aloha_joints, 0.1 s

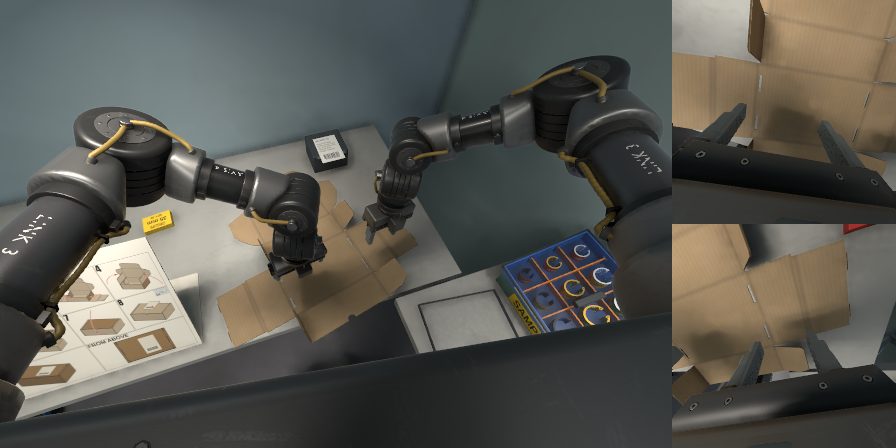R joints 83 24 -117 96 -58 -8 -38, 486 -184 101, -1 6 -100, 30 -95 -6, 60. L joints 80 -2 -117 99 -71 -25 30, 431 34 96, 20 6 -98, 30 -95 0, 100. Torso joints 895. Base. Head -9 57. Camera 119 -12 757, 53 -8 -84, -15 -99 0
[1.388, -0.037, -2.045, 1.721, -1.236, -0.429, 0.519, 0.91, 1.445, 0.425, -2.038, 1.675, -1.013, -0.132, -0.655, 0.55, 0.895, 0.000, 0.000, 0.000, -0.149, 1.000]

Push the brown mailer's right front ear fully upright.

[1.320, -0.080, -2.088, 1.592, -1.169, -0.447, 0.443, 0.91, 1.413, 0.495, -2.060, 1.808, -0.996, -0.226, -0.616, 0.55, 0.894, 0.000, 0.000, 0.000, -0.150, 1.000]
